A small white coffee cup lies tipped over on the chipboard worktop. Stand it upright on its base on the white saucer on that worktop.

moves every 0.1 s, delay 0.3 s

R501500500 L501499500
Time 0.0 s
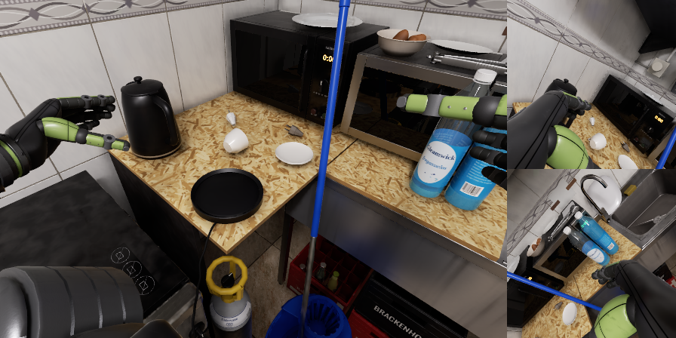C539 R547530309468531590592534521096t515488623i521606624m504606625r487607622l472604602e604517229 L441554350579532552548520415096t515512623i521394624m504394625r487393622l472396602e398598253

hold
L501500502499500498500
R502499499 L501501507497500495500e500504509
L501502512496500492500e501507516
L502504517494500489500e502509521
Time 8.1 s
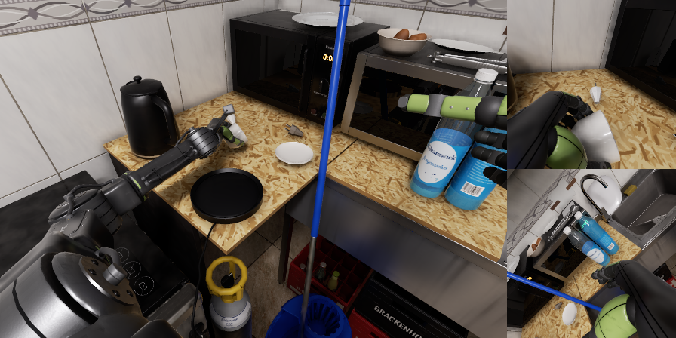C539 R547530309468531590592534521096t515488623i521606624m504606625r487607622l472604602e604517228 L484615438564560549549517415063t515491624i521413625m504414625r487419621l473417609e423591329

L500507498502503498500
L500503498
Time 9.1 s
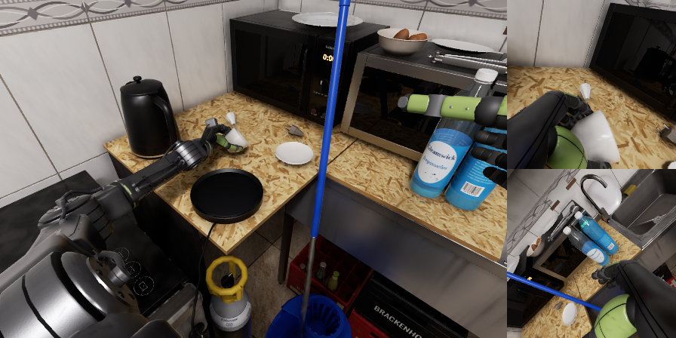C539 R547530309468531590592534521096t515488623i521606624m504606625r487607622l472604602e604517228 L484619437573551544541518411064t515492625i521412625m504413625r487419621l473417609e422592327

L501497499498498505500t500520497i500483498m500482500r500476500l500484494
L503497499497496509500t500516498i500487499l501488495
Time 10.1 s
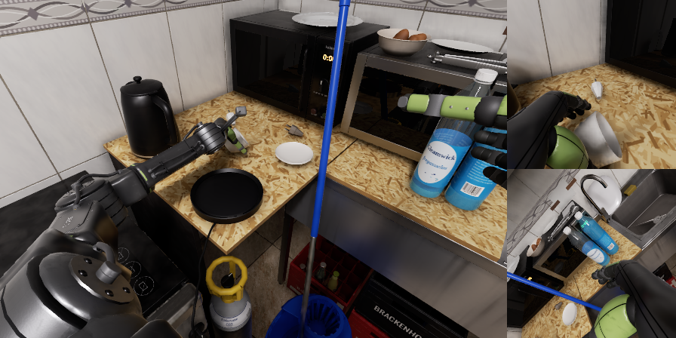C539 R547530309468531590592534521096t515488623i521606624m504606625r487607622l472604602e604517228 L485617438538581545549523416096t515513623i521394624m504394625r487393621l472396602e432588336

L505499501492490521500
L504501501492490521500
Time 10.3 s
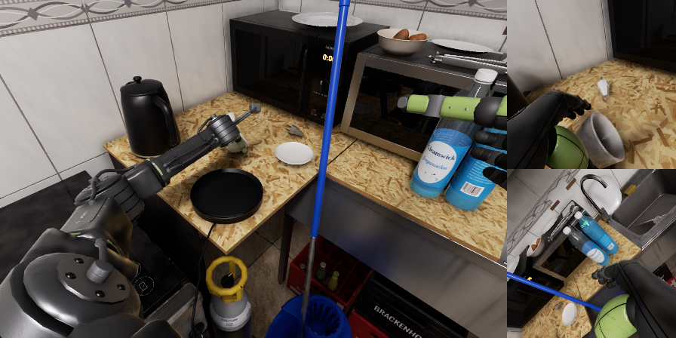C539 R547530309468531590592534521096t515488623i521606624m504606625r487607622l472604602e604517228 L485617438521588542552526418096t515513623i521394624m504394625r487393621l472397603e440588339

L504501500492491521500
L504501500493492519500
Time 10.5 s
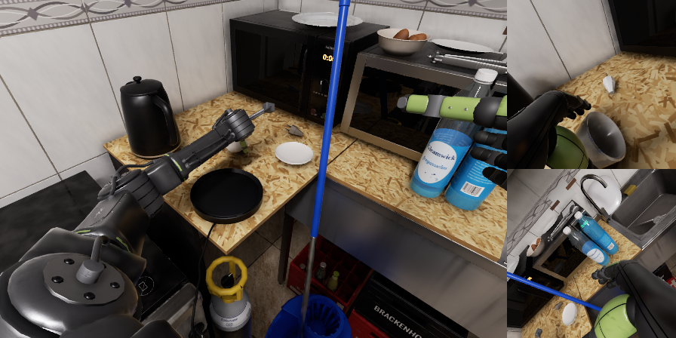C539 R547530309468531590592534521096t515488623i521606624m504606625r487607622l472604602e604517228 L486617438503593537553530421096t515513623i521394624m504394625r487393621l472397603e450586341

L504501500495493516500
L503500500496495512500
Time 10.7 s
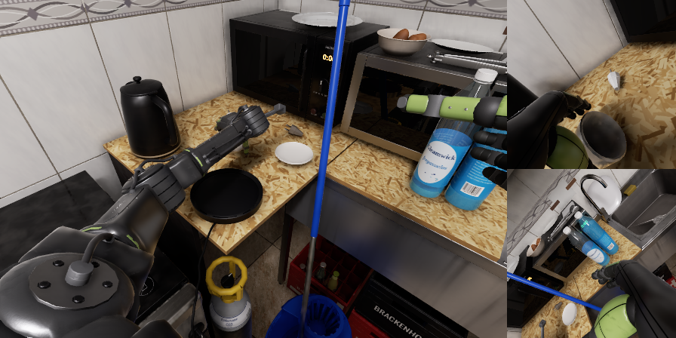C539 R547530309468531590592534521096t515488623i521606624m504606625r487607622l472604602e604517228 L486618438481594529554534423096t515513623i521394624m504394625r487393621l472397603e460584343

L501499499497496508500
hold
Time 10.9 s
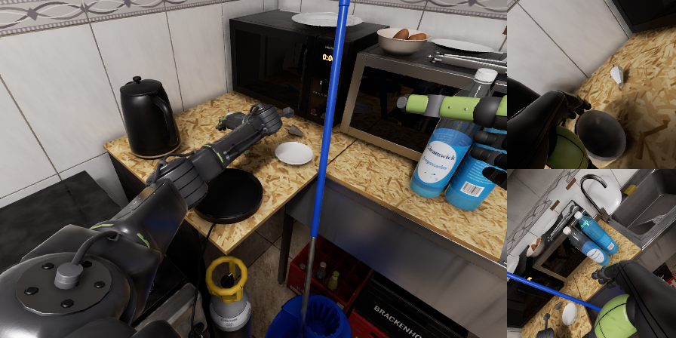C539 R547530309468531590592534521096t515488623i521606624m504606625r487607622l472604602e604517228 L486618439471593525553537424096t515513623i521394624m504394625r487393621l472397603e470581344

hold
hold
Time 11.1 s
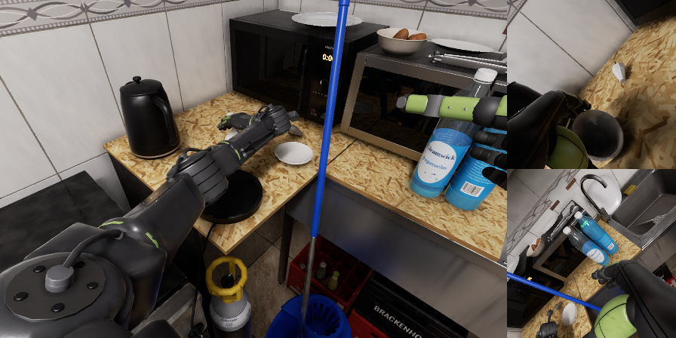C539 R547530309468531590592534521096t515488623i521606624m504606625r487607622l472604602e604517228 L486618439463590521553539425096t515513623i521394624m504394625r487393621l472397603e477578344

hold
hold
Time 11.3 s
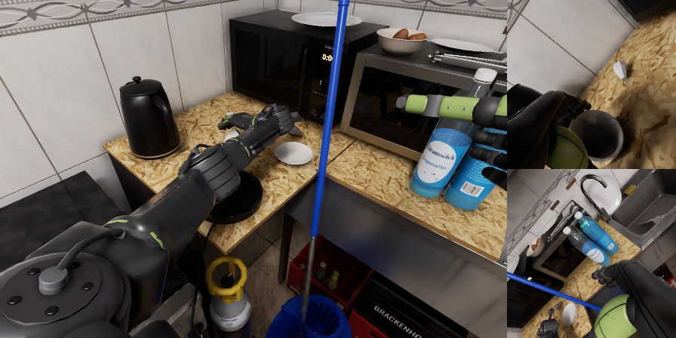C539 R547530309468531590592534521096t515488623i521606624m504606625r487607622l472604602e603517228 L486618439461590520553540425096t515513623i521394624m504394625r487393621l472397603e478578344

hold
hold
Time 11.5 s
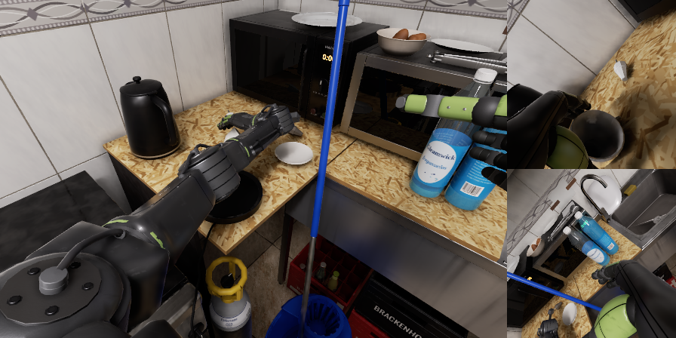C539 R547530309468531590592534521096t515488623i521606624m504606625r487607622l472604602e604517228 L486619439461590520553540425096t515513623i521394624m504394625r487393621l472397603e478578344

L501498499t500489501i500508501m500506500r500507500l500505503
L502498499t500483501i500517501m500512500r500513500l500510505
Lt500484501i500515501m500512500r500513500l500510505
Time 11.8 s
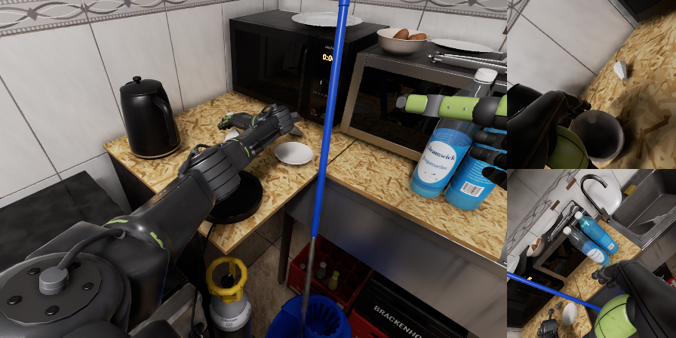C539 R547530309468531590592534521096t515488623i521606624m504606625r487607622l472604602e604517228 L486619439461590520553540425096t515513623i521394624m504394625r487393621l472397603e478578344

Lt500487500i500512500m500512500r500513500l500511503
Lt500489500i500511500m500512500r500513500l500511502
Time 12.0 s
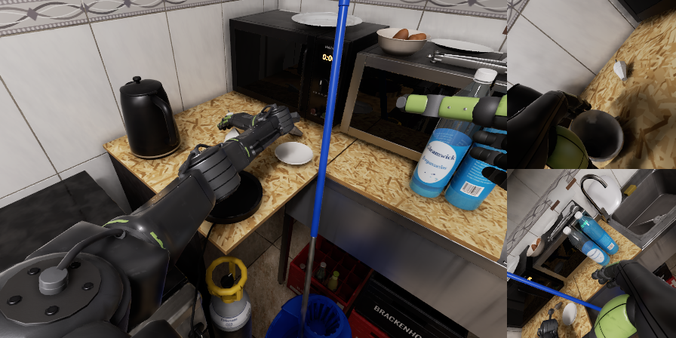C539 R547530309468531590592534521096t515488623i521606624m504606625r487607622l472604602e604517228 L487619439461590520553539425086t515503624i521403625m504400625r487400621l472403606e480577344

Lt501500500i499500500m500512500r500511500l500506500
Lt501493500i500503500m500499500r500503500l500499500
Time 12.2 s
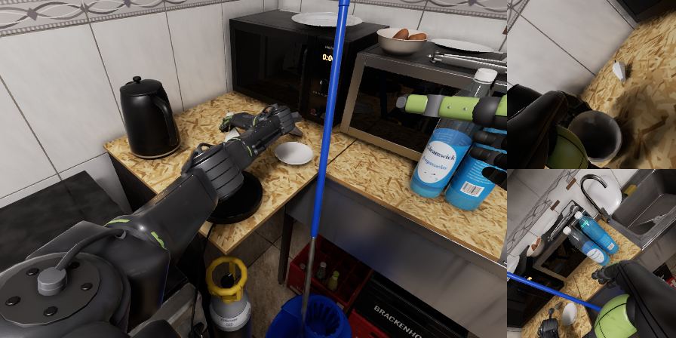C539 R547530309468531590592534521096t515488623i521606624m504606625r487607622l472604602e604517228 L487619439461590520553540425070t515495624i521411625m504407625r487409621l472410609e480577344

Lt501480499i500509500m500499500l500498500
L500498498t501467496i500516499m501502499
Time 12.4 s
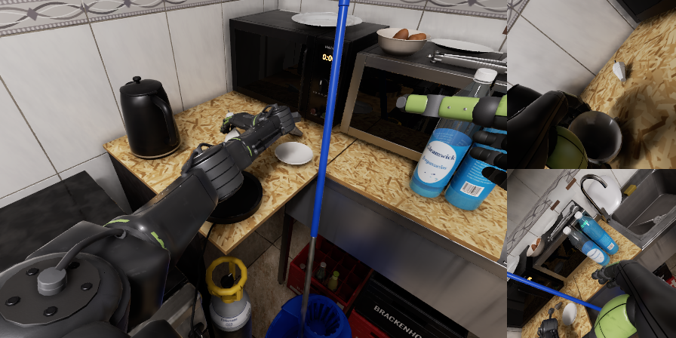C539 R547530309468531590592534521096t515488623i521606624m504606625r487607622l472604602e604517228 L487619439461590520553540425066t515494624i521413625m504413625r487415621l472416609e480577344

L500496498t501467495i499519499m501507499
L501488498500501499500t502468494i499522498m500510499r500502500l500502500
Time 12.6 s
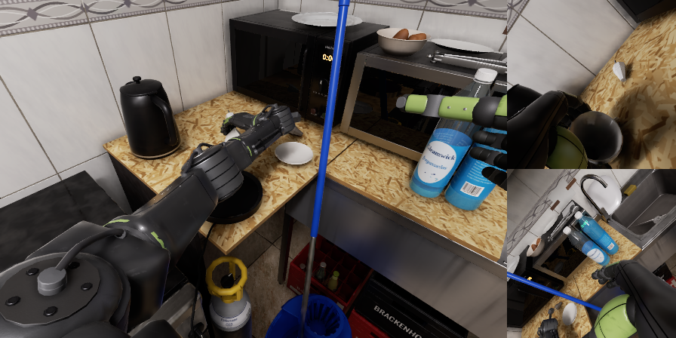C539 R547530309468531590592534521096t515488623i521606624m504606625r487607622l472604602e604517228 L487619439461590520553540425066t515494624i521412625m504413625r487418621l472414609e480577344

L503478497500502497500
L508468496501505491500
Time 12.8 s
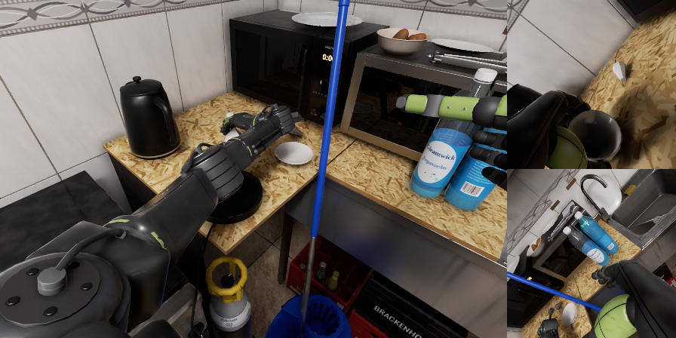C539 R547530309468531590592534521096t515488623i521606624m504606625r487607622l472604602e604517228 L487619439461590520553539425064t515490624i522411625m504411625r487416621l472414609e480577344

L513464495501508486500r501504500
L520471493501511482500
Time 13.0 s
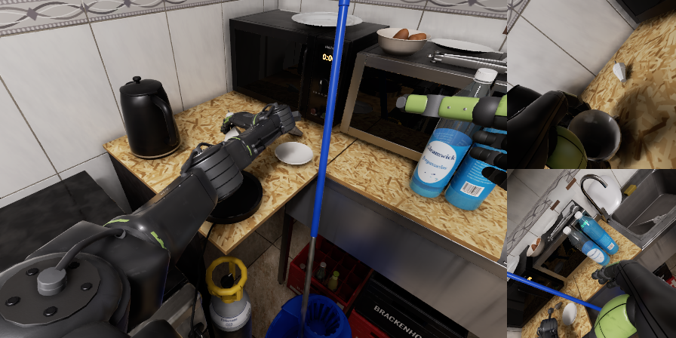C539 R547530309468531590592534521096t515488623i521606624m504606625r487607622l472604602e604517228 L487616439462590520553539425063t515490624i522412625m504412625r487417621l472416609e476577344

L527482491501512480500e479504501
L531490491501513479500e482506499
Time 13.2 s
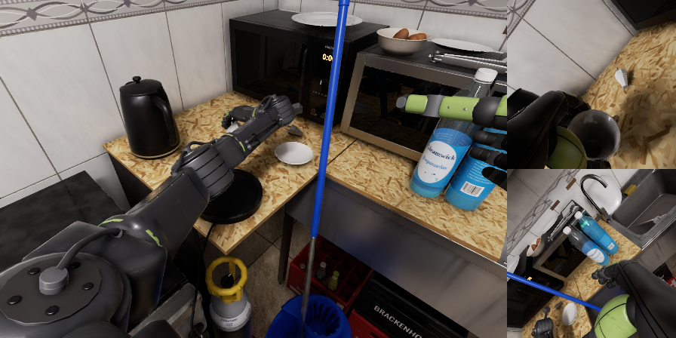C539 R547530309468531590592534521096t515488623i521606624m504606625r487607622l472604602e604517228 L490609439471593522553535422063t515490624i522412625m504412625r487417621l472416609e470577345

L533494491500513478500
L534496491500513478500
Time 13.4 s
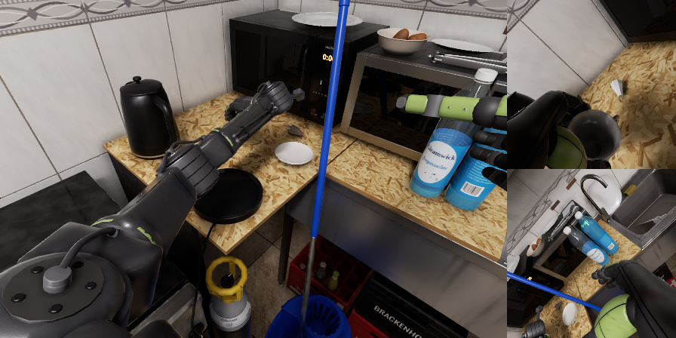C539 R547530309468531590592534521096t515488623i521606624m504606625r487607622l472604602e604517228 L495604437486596525550528418063t515490624i522412625m504412625r487418622l472416609e465578345

L535498491501513478500
L534500491501512479500
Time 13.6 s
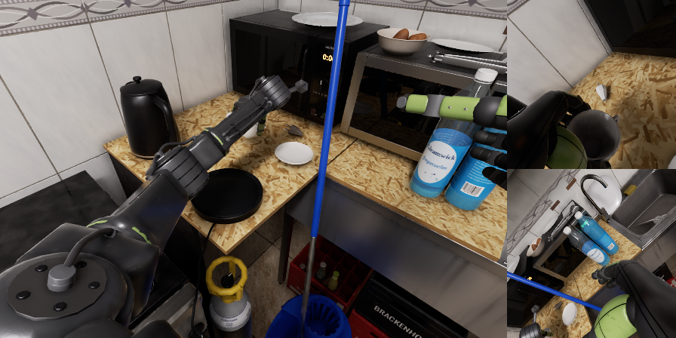C539 R547530309468531590592534521096t515488623i521606624m504606625r487607622l472604602e604517228 L503603436504597525545521413063t515490624i522412625m504413625r487418622l472416609e461580345

L534503491501512479500
L532507491501511480500
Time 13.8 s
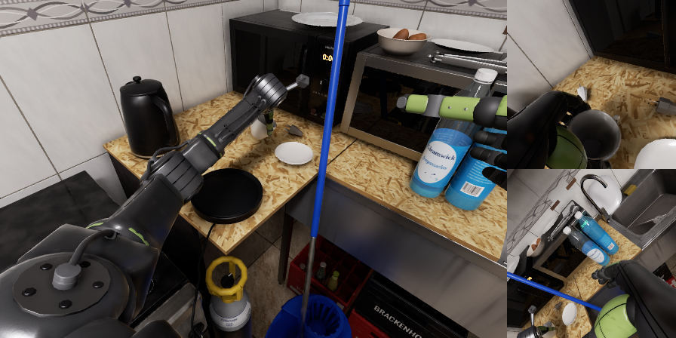C539 R547530309468531590592534521096t515488623i521606624m504606625r487607622l472604602e604517228 L514603433527593523538512408063t515490624i522412625m504413625r487418622l472416609e460583344

L529511492501510482500
L521512494501508487500
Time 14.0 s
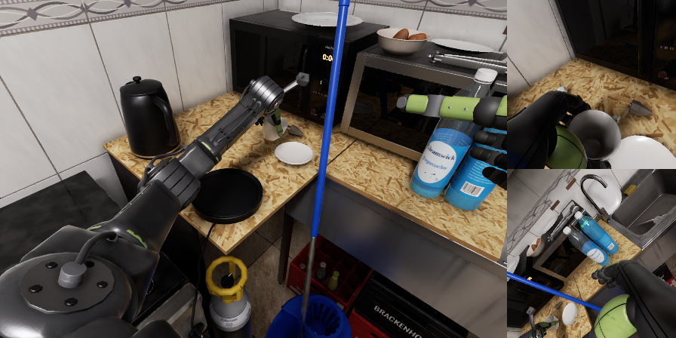C539 R547530309468531590592534521096t515488623i521606624m504606625r487607622l472604602e604517228 L520603432540589521533508406063t515490624i522412625m504413625r487418622l472416609e459586342

L514512496500505492500
L507507497500502496500
